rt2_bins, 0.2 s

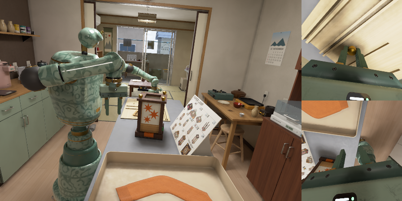R 419 -418 1120, 0 0 -100, -86 -51 0, 40. L 469 611 869, 0 1 -100, -65 -76 0, 24. Base. Camera 669 -1091 1405, -12 95 -30, 99 15 7

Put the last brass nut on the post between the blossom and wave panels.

0 128 128 128 128 128 128 162 128 117 143 127 127 140 221 128 128 128
